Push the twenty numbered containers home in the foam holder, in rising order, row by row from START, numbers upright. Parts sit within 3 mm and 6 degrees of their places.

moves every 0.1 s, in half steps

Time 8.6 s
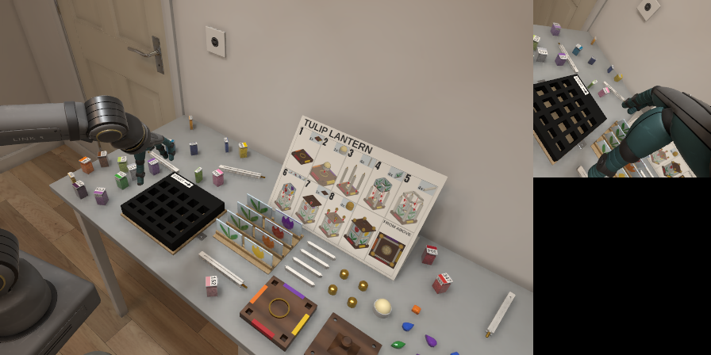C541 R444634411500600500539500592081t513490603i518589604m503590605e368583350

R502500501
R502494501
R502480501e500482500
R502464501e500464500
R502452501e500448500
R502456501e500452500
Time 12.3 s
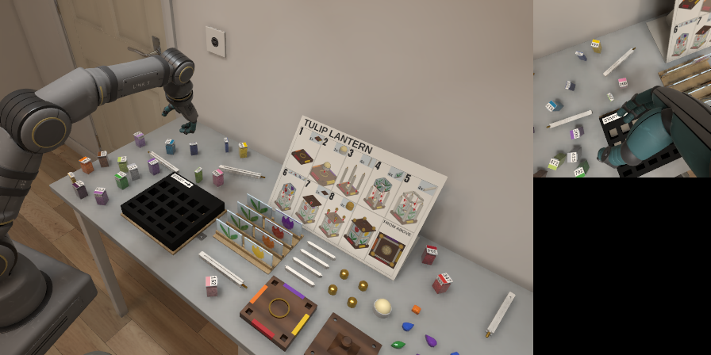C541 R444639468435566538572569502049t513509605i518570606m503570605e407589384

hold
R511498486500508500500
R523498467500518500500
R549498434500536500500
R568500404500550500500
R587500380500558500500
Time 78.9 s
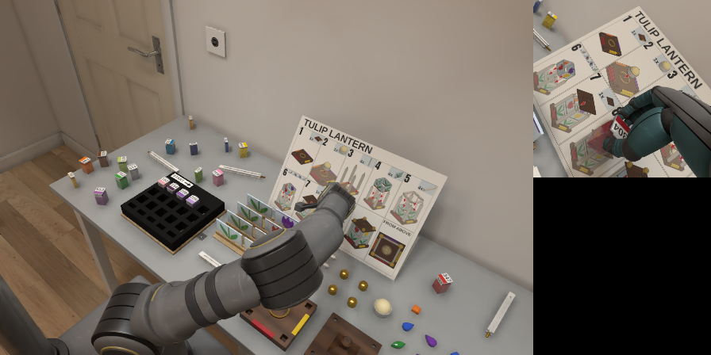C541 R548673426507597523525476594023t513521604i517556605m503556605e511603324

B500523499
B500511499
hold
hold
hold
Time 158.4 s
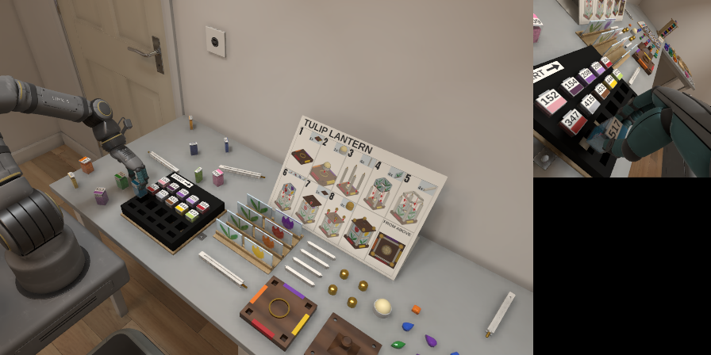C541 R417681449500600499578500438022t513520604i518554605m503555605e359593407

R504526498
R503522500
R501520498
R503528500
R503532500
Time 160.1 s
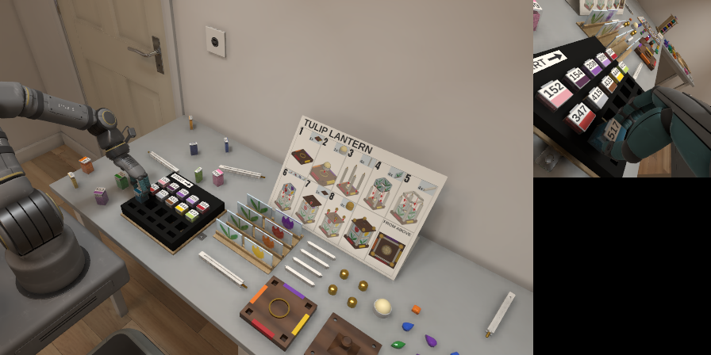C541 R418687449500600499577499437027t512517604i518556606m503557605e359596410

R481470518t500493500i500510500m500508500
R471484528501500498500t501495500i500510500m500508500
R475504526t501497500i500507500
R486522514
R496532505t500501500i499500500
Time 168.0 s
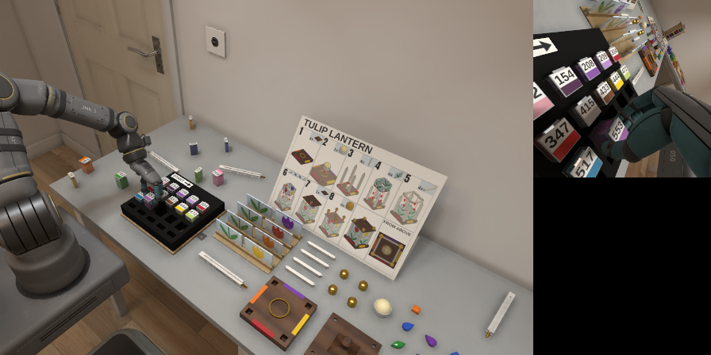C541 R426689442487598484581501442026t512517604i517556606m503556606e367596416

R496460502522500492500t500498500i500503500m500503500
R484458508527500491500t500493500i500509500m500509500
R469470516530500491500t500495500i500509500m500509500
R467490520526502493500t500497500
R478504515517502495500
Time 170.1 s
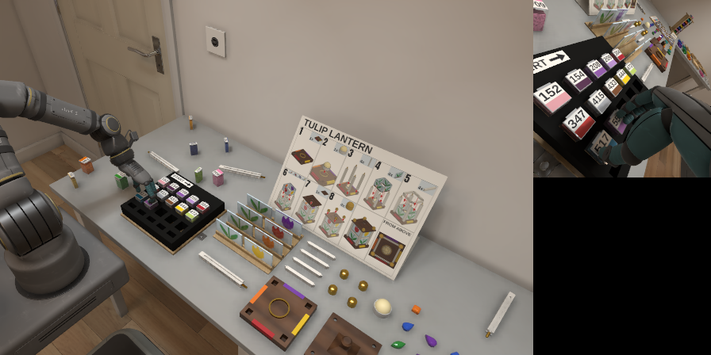C541 R421689447495600505581506442049t512509605i517570606m503571606e362593409

R572444541504504501500i500504499
R605448560507508495500i500498499m500498499
R631468580509514489500i500496500m499495499
R644486596511518483500m499495499
R648498599510520480500i500498500m500497500
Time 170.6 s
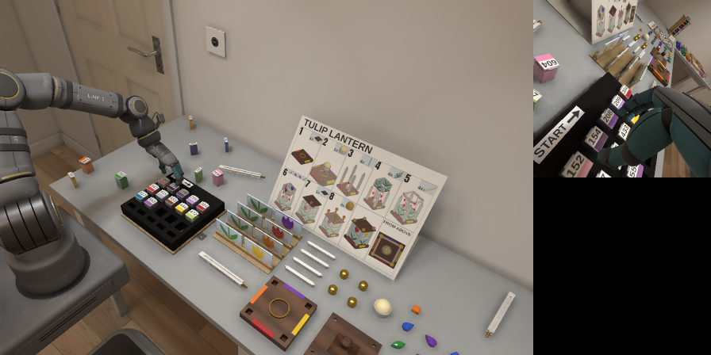C541 R441681460500600509577506437052t512508604i518571606m503572605e371598420

R642504597510520480500
R633510590510520480500
R601520569510516485500
R568526546507512488500
R535524523
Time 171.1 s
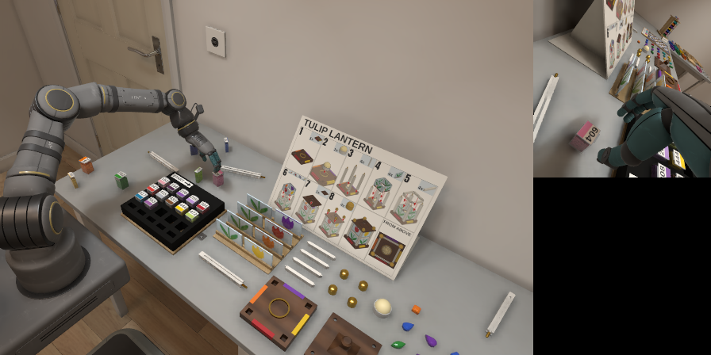C541 R466683477513598514569501427050t512508604i518570605m504571605e387614434

R515514510
hold
hold
hold
R503520502501500498500t500503500i500497500m500497500
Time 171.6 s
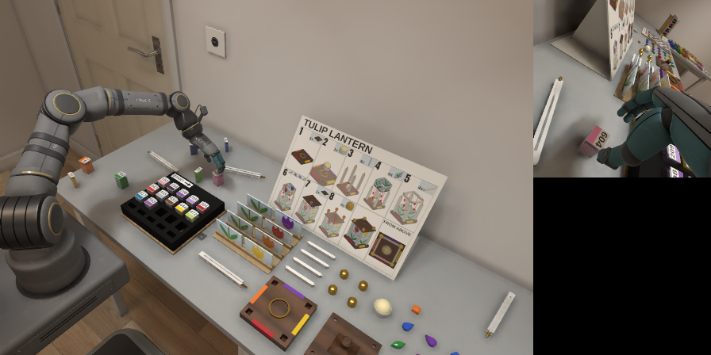C541 R468685478515598514568500427050t512508604i518570605m504571605e389617435

R508542506t500505500i500495500m500495500
R509554507i500495500m500495500
R509552507t500504500i500495500m500495500
R506540505t500504500i500495500m500495500
R505526504t500504500i500495500m500495500
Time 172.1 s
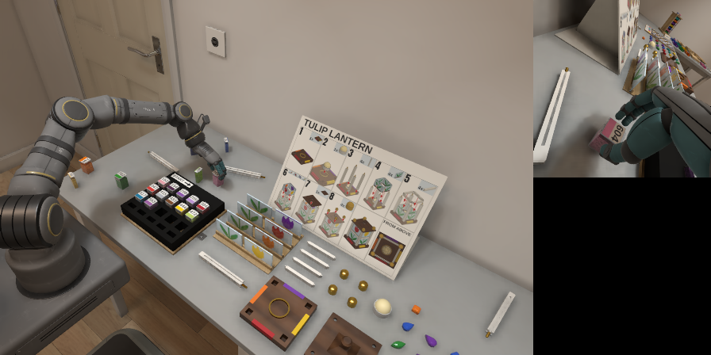C541 R469694480516598515568500427036t512514605i517563605m504563605e391622437

R504514501t500504500i500495500m500495500
Rt500504500i500495500m500495500
Rt500504500i500495500m500495500
Rt500504500i500495500m500495500
Rt500505500i500495500m500495500
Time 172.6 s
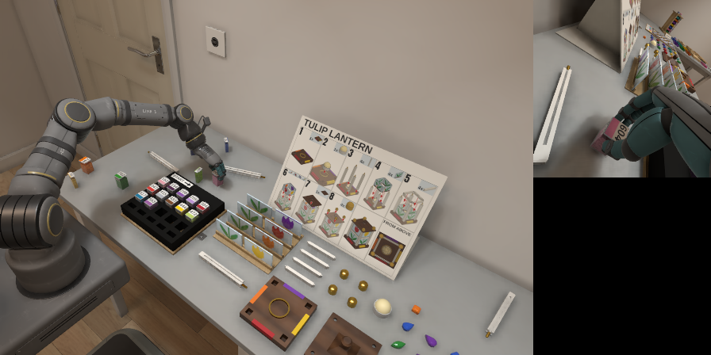C541 R470695480516598515568500427025t513518605i517556606m504556606e392624437

Rt500501500i500499500m500499500
R501496498t501510498i500494498m500497499
R501490498t502519494i500489496m500495497
R501476498500494500500t502524492i500486495m500493497
R501460498502488501500m500493497
R501446498503470505500t502523493i499484495m500491497
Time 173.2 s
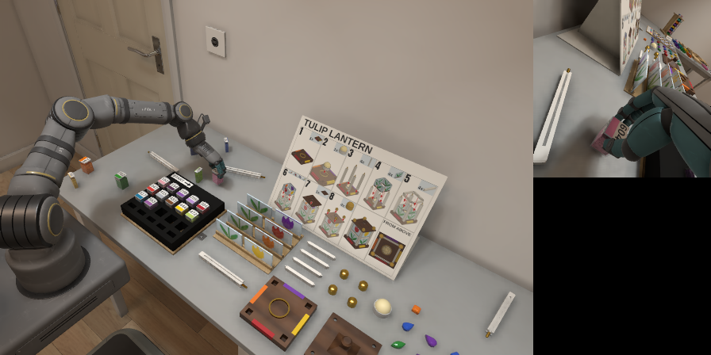C541 R470692480515598515570500428022t513521604i518555605m504556605e391621436

R502438497505446509500
R501434493507424511500
R498436486507412513500
R487444477506406515500
R480456467503406515500
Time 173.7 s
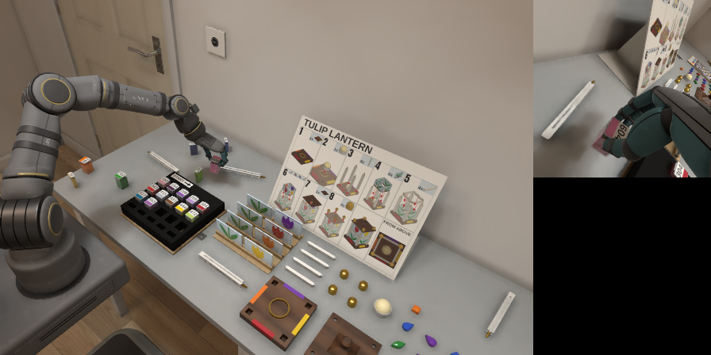C541 R469680479497597523595509470022t513520604i518554605m503555605e390601426

R472468458502406514500
R466478453500406513500
R463484450499404512500
R460488451498404509500
R462490452499404507500
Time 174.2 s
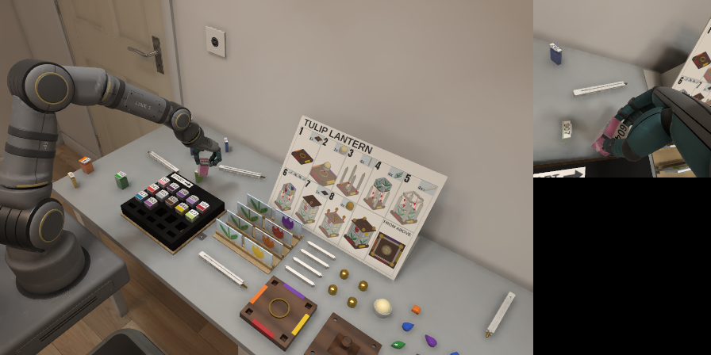C541 R461676469476596513592518535022t513520604i518554605m503555605e403583405

R462494452499406504500
R460496451499406504500
R457498451499406502500
R457498451502408501500
R456500453504408501500
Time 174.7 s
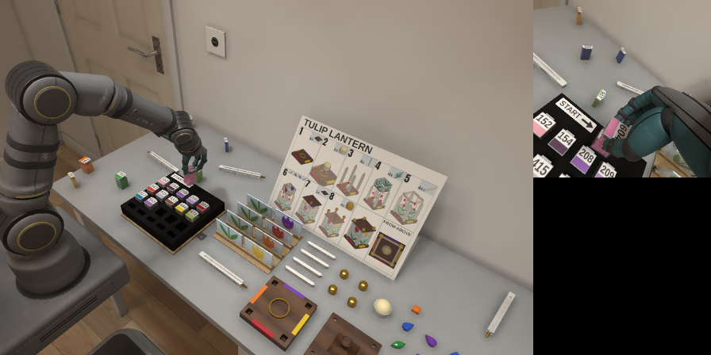C541 R452675458472596494551520584022t513520604i518554605m503555605e410580391

R457500451504408501500
R456500450507408501500
R456500450510408500500
R455500447512410501500e507500495
R457500448512410504500
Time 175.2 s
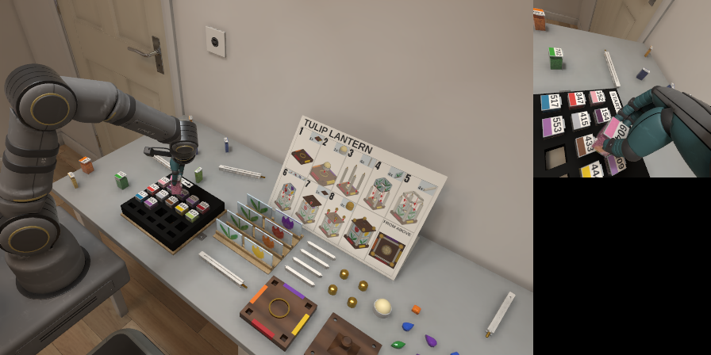C541 R443675448481597484490514598022t513520604i518554605m503555605e412579387

R457502448513410506500
R460510451514410508500
R463516453514412508500
R470520464513420510500
R481522475508436509500
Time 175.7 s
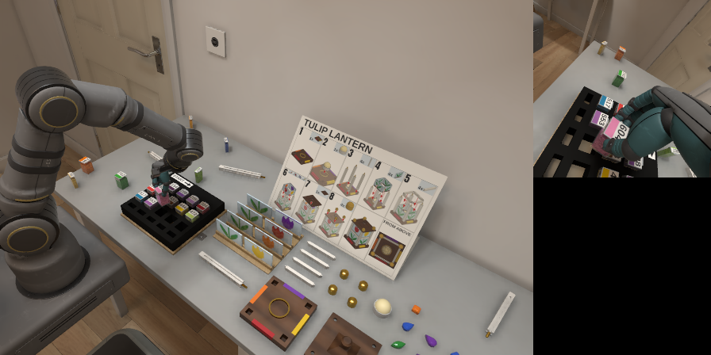C541 R435677438487598483434504575022t513520604i518554605m503555605e416581388

R490518487505458507500
R497512495502478504500
R498504499
hold
hold
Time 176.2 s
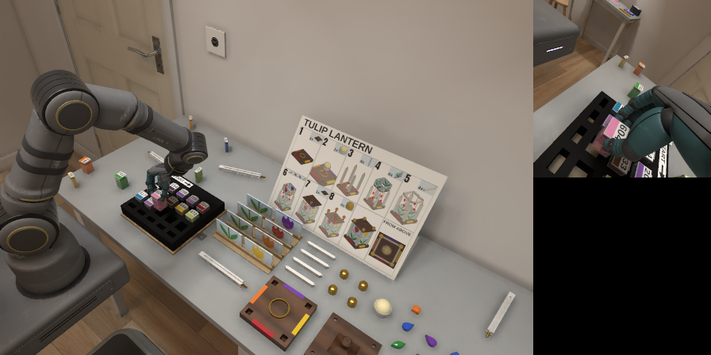C541 R434679436487598483421500561022t513520604i518554605m503555605e419583390

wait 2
R500512500
R499522502500502500500
R499528502
R500524500
R500522500
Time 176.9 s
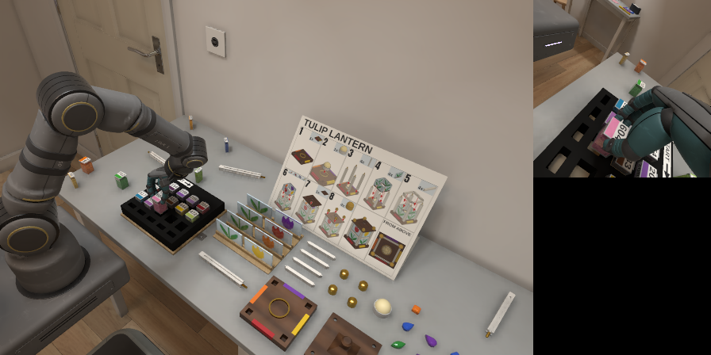C541 R433683437487598483421500562022t513520604i518554605m503555605e421584391

R501520498
R500528500
R500534500
R501530498
hold
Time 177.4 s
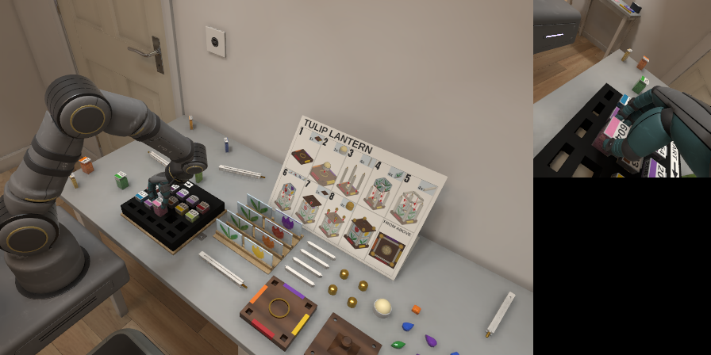C541 R433687437487598483421500562022t513520604i518554605m503555605e424586393

hold
hold
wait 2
R503502500t501512497i499492498m500496499
R503498500t501500500i500499500m500499500
R501494498503500500500t500499500i500501500m500501500
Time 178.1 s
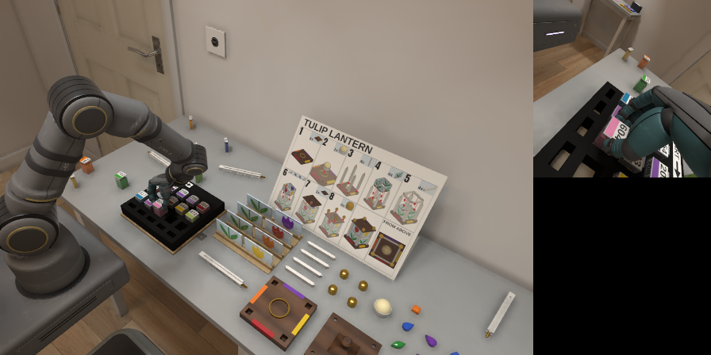C541 R433688437487598483421500562023t513519604i518555606m503555605e424587393

R501486498507500495500t500499500i500501500m500502500
R504474495513500490500t500498500i500502500m500502500
R509464489520500485500t500497500i500502500m500502500
R520470478524500483500t500493499i500510499m500508499
R529484469525500481500t500495500m500509499
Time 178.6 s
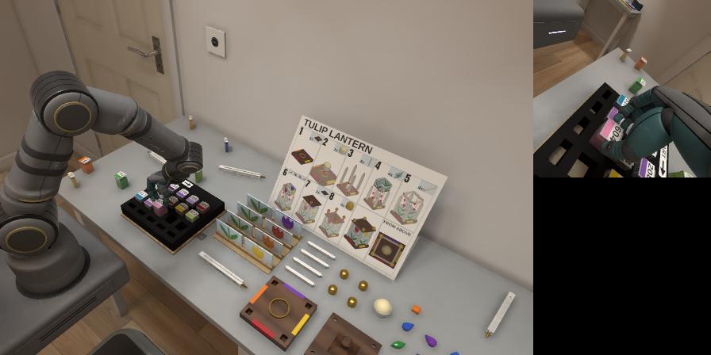C541 R435684435494600493421500562032t513515604i518560606m503560605e419582388

R525500474i500506500m500506500
R515510484509500492500
R507522495t500501500
R501534498
R501544498
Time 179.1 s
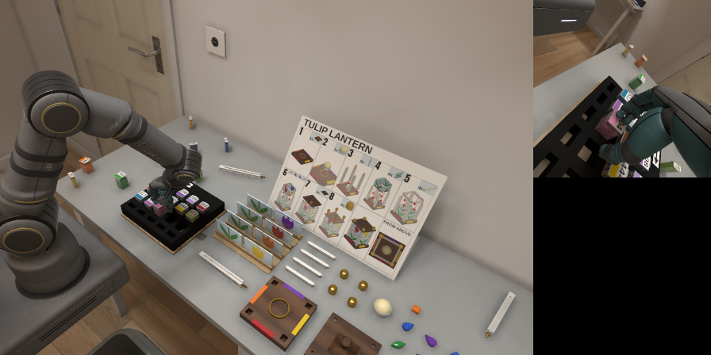C541 R438685432500600501421499561041t513513604i518566606m503566605e418581386

R503556500
R503550500
hold
hold
Rm501500501
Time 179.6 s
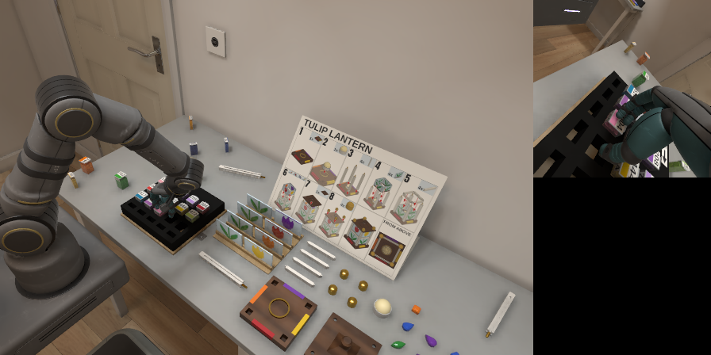C541 R438690432498600502421498562040t513513604i518566605m503566605e422584387

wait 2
R509504505t500495500i499506500m501506501
R514488514i499507500m501507501
R500464536i499507500m500507502
R473442560i500503500m500505501
R439444584498498499500i501499500m499500500
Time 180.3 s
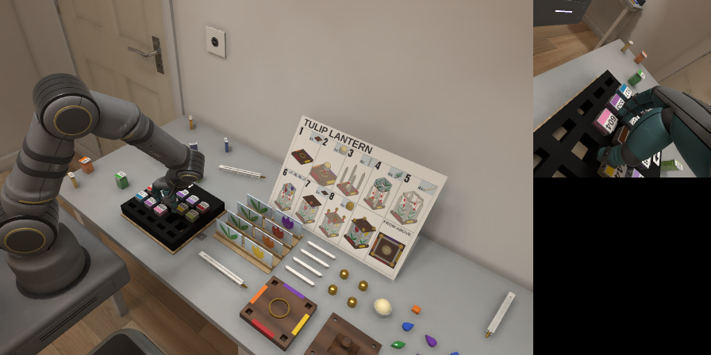C541 R438686437500600500421500562052t513508604i517572605m504573606e420583387

R411462600500496500500m499498499
R390482607500496500500
R378492603500496500500
R370498594500496500500
R368500584500494500500
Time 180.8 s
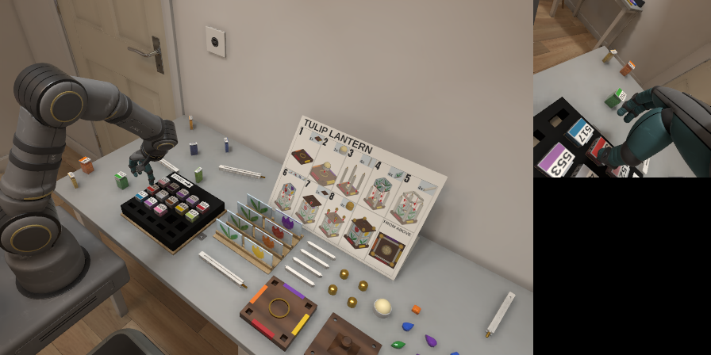C541 R417681457500600499420501560050t513508604i518571605m503571605e413581393

R374502579
R388506575502496501500
R416514561502496501500
R447520542
R474516523
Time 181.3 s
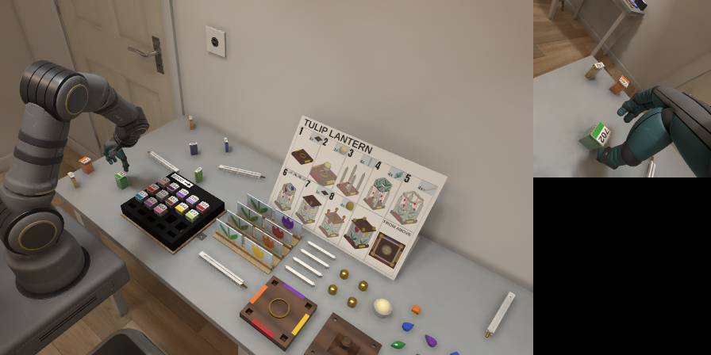C541 R395683471500600499418501557050t513508604i518571605m503571605e411584401

hold
hold
hold
hold
R500522500t500505500i500494500m500495500
R502544501
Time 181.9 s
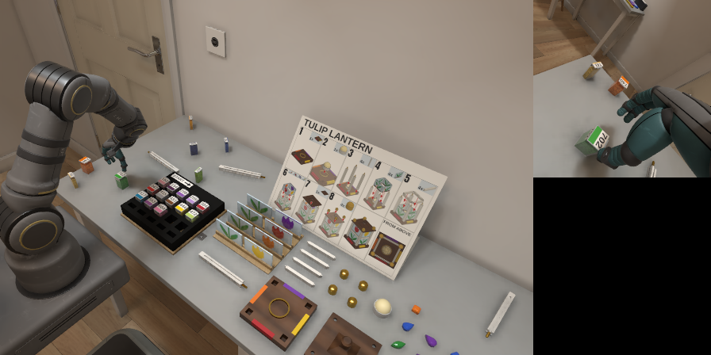C541 R394684473500600500418500557049t513509604i518570605m503570605e412585403

R502558501t500505500m500495500
R502554501t500504500i500495500m500495500
R501540498t500504500i500495500m500495500
R501526498501500498500t500504500m500495500
Rt500504500i500496500m500495500
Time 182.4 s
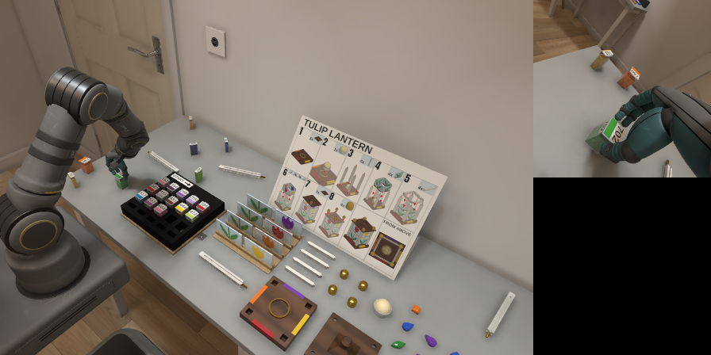C541 R394694473500600500418500557034t513515604i518561605m503562605e416590407

R501506498t499504500i500496500m500495500
Rt499504500i500496500m500495500
Rt500504500i500496500m500495500
Rt500501500i500496500m500495500
Ri499500500m500499500
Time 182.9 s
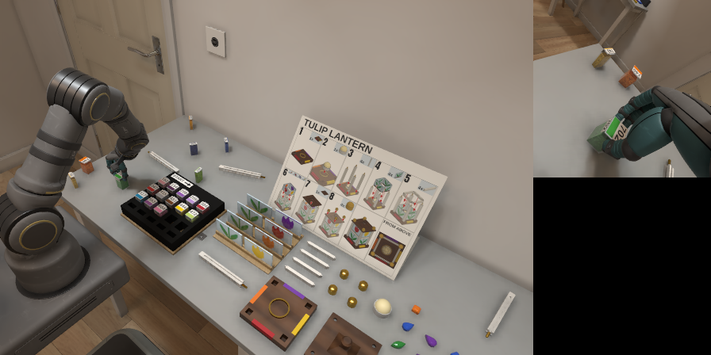C541 R394695473501600500418500557025t513519605i518556605m503556606e417590408

R503488500t501511498i499495499m500497499
R503472500t502520495i499490497m501495498
R505438497t502524492i500486495m501493496
R513398490m501492496
R540386468499502502500t501523492i500485495m500490496
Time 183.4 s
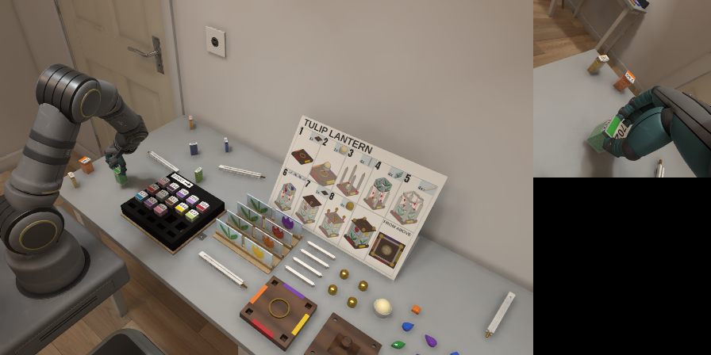C541 R395687472501600500418500557022t513521604i518556605m504556605e413586403

R583406440
R622444416499504502500
R648474403
R654490395500504500500
R650498384500504500500
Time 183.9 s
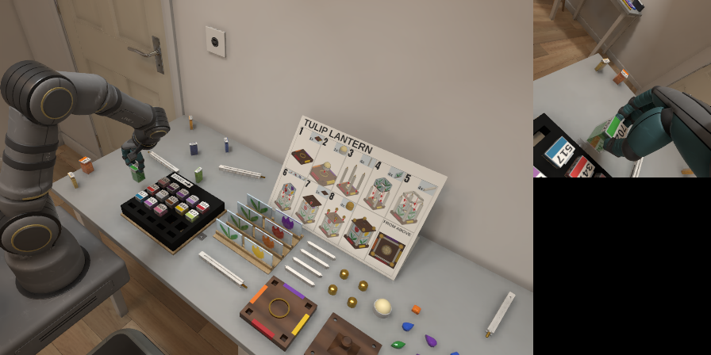C541 R417674457500600500419500558022t513521604i518556605m503556605e410579390

R640504374
R625508367499504502500
R598518382
R564528413
R532530446498502499500
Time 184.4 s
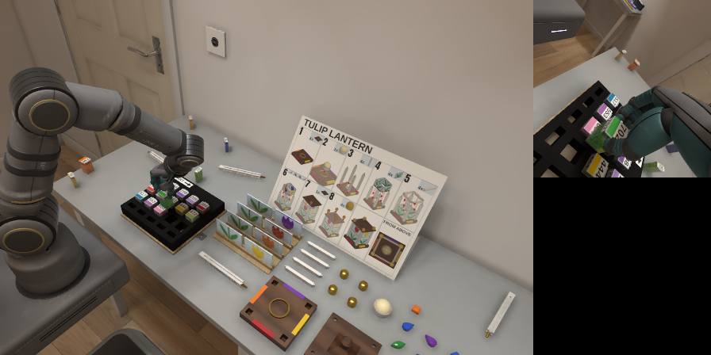C541 R440676433500600501420499561022t513521604i518556605m503556605e415580384

R513520474
hold
hold
hold
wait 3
R499500502
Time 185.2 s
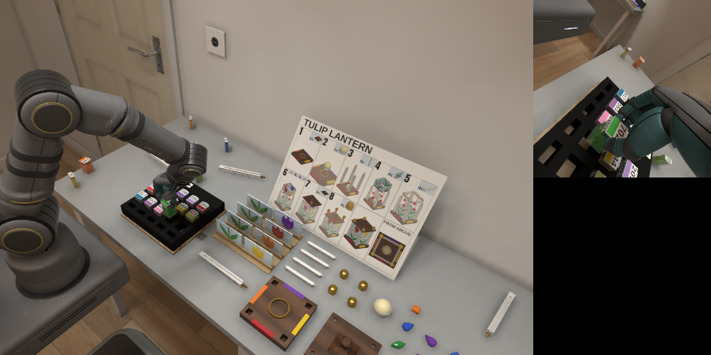C541 R442679430500600500421500561022t513521604i518556605m503556605e416580384

hold
hold
R502500501
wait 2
R502512501502498501500
R502524501502496501500
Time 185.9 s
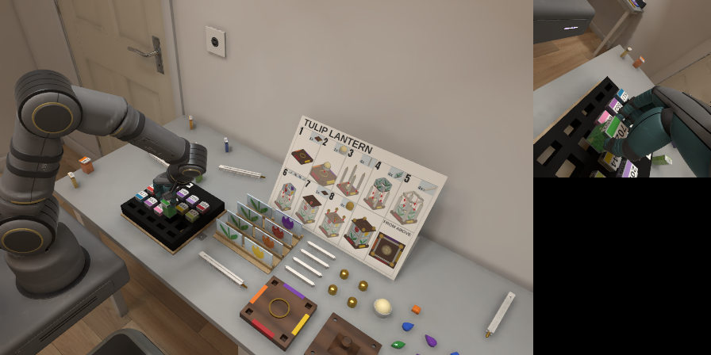C541 R442679430500600500421500561022t513521604i518556605m503556605e416580384

R502528501
R500526500
R500520500
R500520500
R501528498
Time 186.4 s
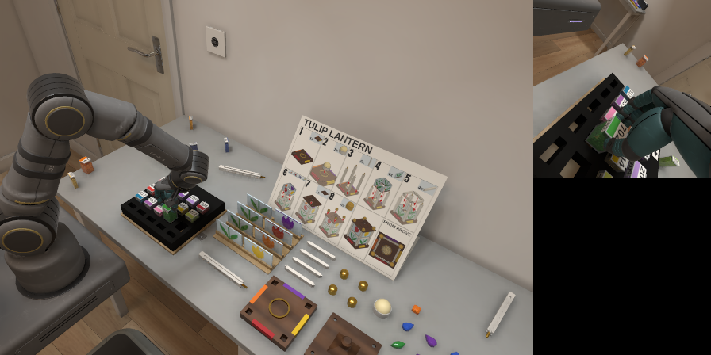C541 R442685430500600501420499560022t513521604i518556605m503556605e420582385

R501534498e517514514
R500530500
hold
hold
hold
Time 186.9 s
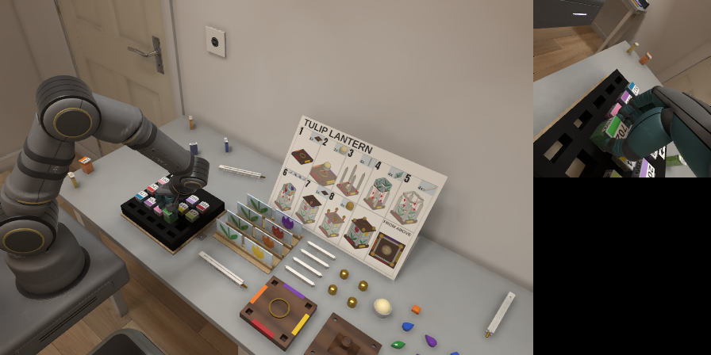C541 R442688430500600501420499560022t513521604i518555605m503556605e422584387

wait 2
R500502500t501512497i499493498m500495499
R500498500t500501500i500499500m500499500
R502494501t500499500i500501500m500501500
R503488500t500499500i500502500m500502500
R505476497t500499500i500502500m500502500
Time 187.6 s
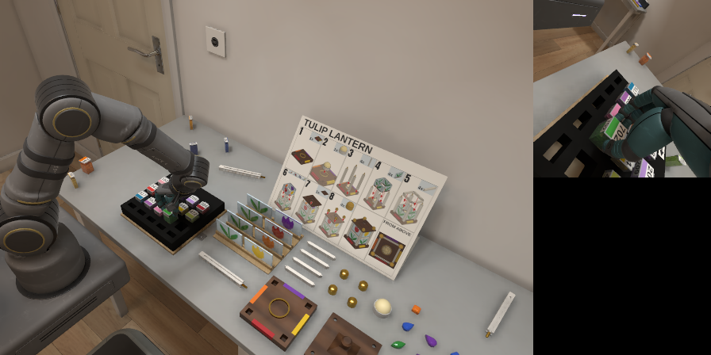C541 R442688430500600501420499560027t512518604i518558605m503558606e422584386

R509466492t500498500i500503500m500503500
R522472482499500502500t500493500i500508500m500508500
R531486474t500494500i500508500
R529506477t500496500i500505500
R517522485
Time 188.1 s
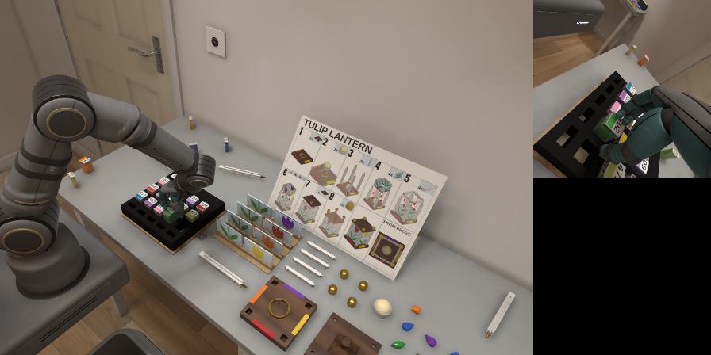C541 R446684426499600500420499560040t512513604i518566605m503566606e421583385

R505530497
R501532498
R502540501
R503542500
R502536501m501500501
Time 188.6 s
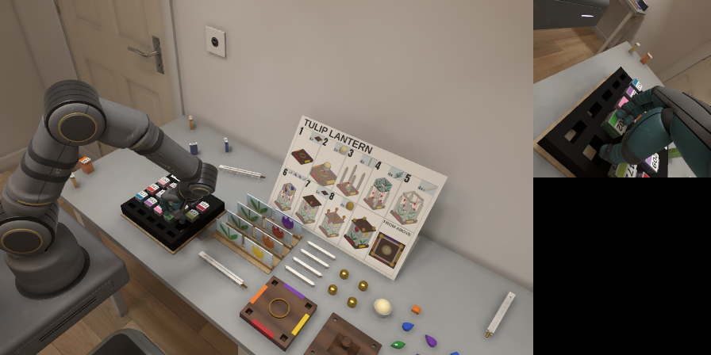C541 R446690426498600501420498559041t512512604i518566605m503566605e425585386

hold
Ri499500501m501501501
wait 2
R503502500t500496500i499506501m500507501
R499486504i499507500m500508501
R485462522497504495500i499508500m500508501
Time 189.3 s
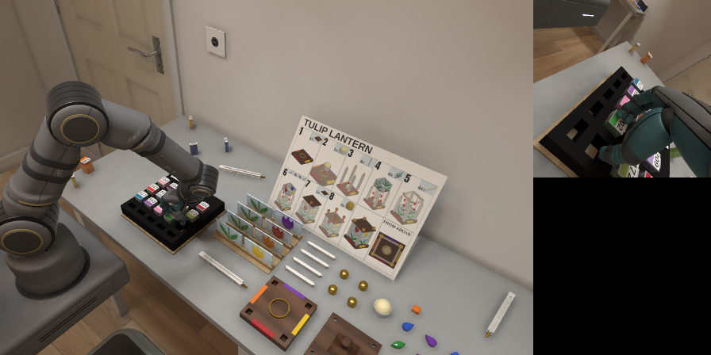C541 R446690426498600501420498560047t512510604i517569606m504570605e425586386

R467442548495510493500i500504500
R455446589493524489500i501500500m500499500
R445464625487538487500i501498500
R430484646486548486500
R414494648484554485500m500498500
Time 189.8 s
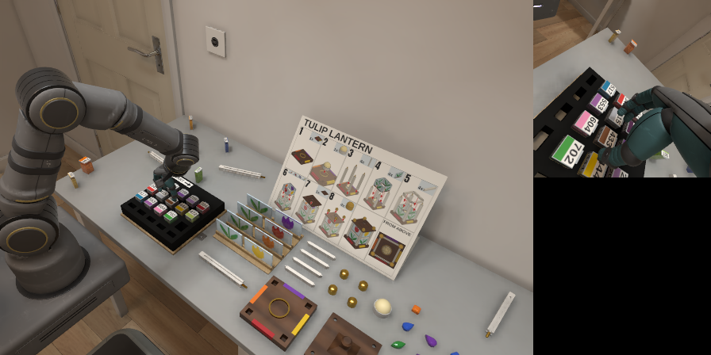C541 R438681444505600494432508572050t512508604i518571605m504572606e415581388

R393498639487556487500
R375498626487556490500
R360498606489556494500
R350498590492558497500
R345498574497560498500
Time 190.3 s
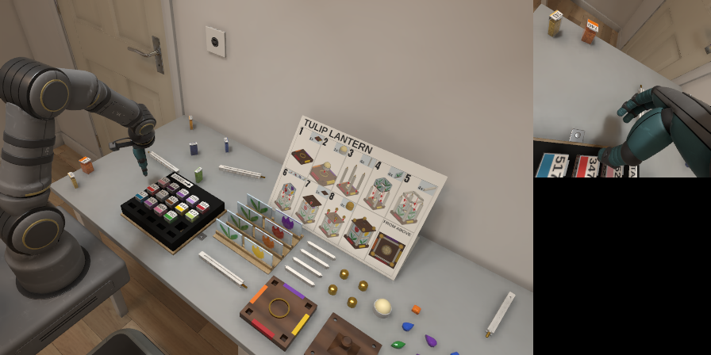C541 R413681468507598481465520592050t512508604i518571605m504570606e404580396

R342498561503560500500
R349500546507562501500
R355500536512562501500
R364500533514562501500
R372498537518560499500
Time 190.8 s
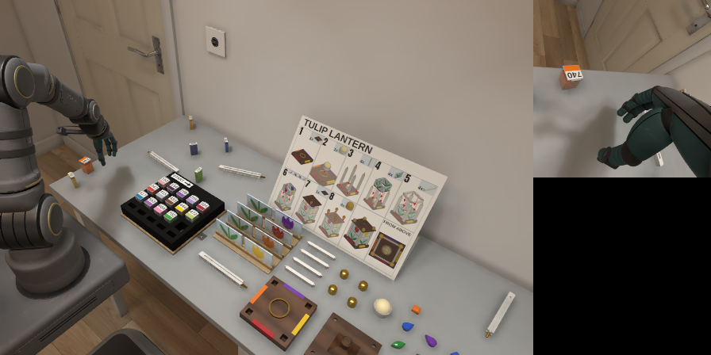C541 R383681478499598483507517598050t512508604i518571605m504570606e386580400

R379500550522560497500
R389502560525558494500
R411510555523550493500
R438514540518538494500
R468514521511522496500
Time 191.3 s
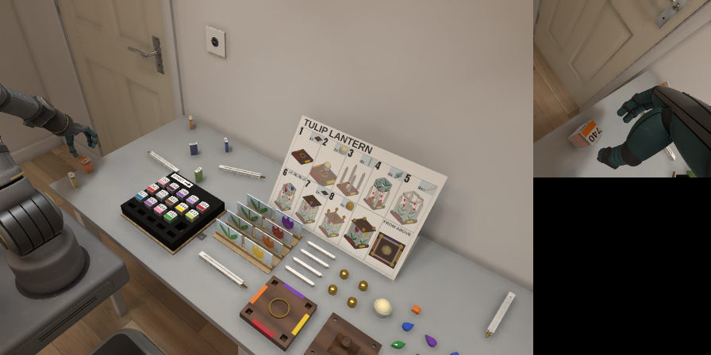C541 R362683489499600497543503590050t512508604i518571605m504570606e360589402

hold
R499504502503504500500
hold
hold
hold
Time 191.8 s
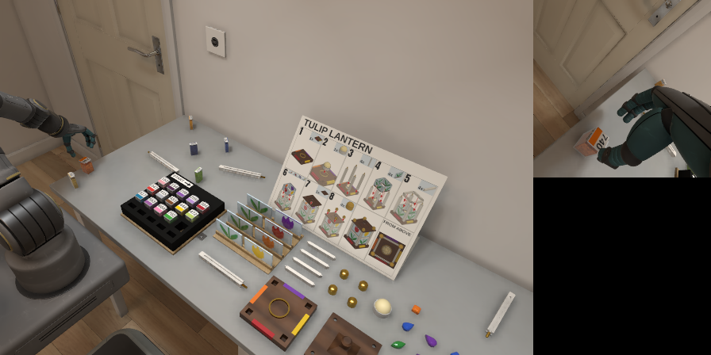C541 R360684490500600500548500588050t512508604i518571605m504570606e357592402

R501522498t500505500i500495500m500495499
R502544497
R502558497t500505500i500495500m500495500
R503554500t500504500i500495500m500495500
R503540500499500502500t500504500i500495500m500495500
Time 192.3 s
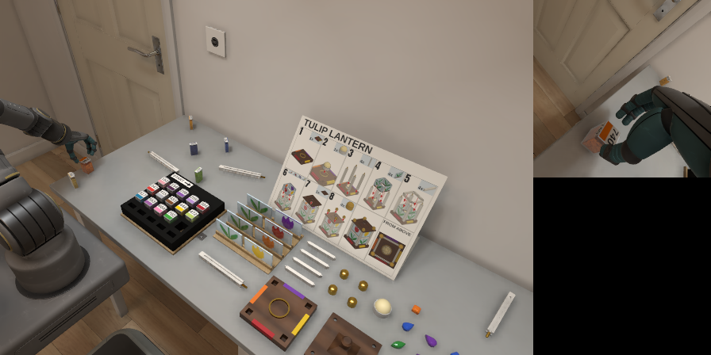C541 R360692490500600500548500588039t512514604i518565605m504564605e354595404

R503526500t500504500i500495500m500495500
Rt500504500i500495500m500495500
Rt500504500i500495500m500495500
Rt500504500i500495500m500495500
R503500500t500504500i500494500m500495500
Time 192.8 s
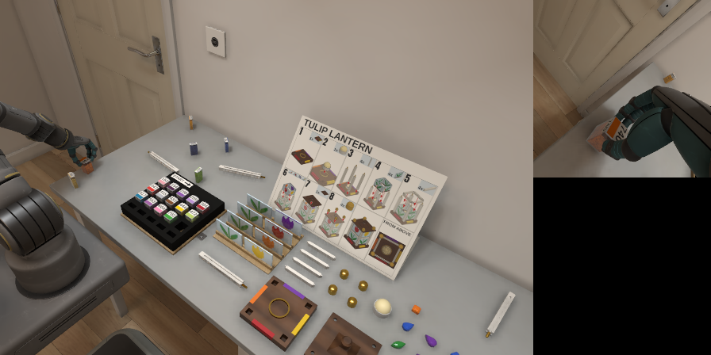C541 R360695490500600500548501588026t513519605i518558606m504557605e353597406

Rt500499500i500494500m499500500
Rt501508498i500495498m500498499
Rt502518495i499491497m500496498
Rt502526492i499487495m500493497
Rt502523492
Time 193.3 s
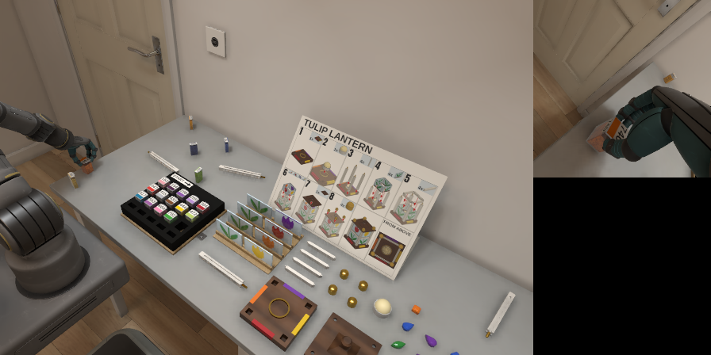C541 R360695490500600500548501588022t513520604i517555605m503556605e353597406

Rt502523493i500485495m500492497
hold
hold
hold
R503480500
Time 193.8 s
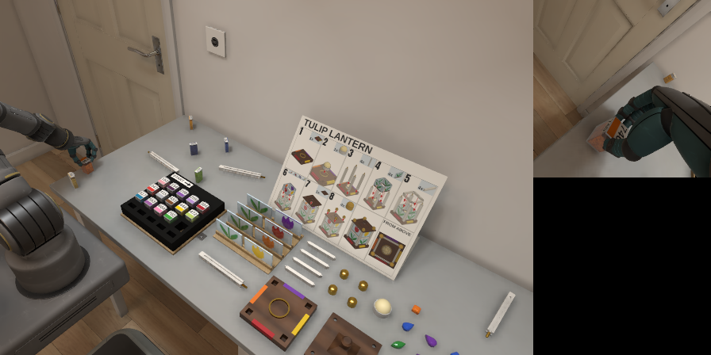C541 R360695490500600500548501588022t513521604i518555605m503556605e353597406

R504458498500498500500
R509416495500494500500
R522390485496488502500
R561394459489474504500
R602422435482458506500
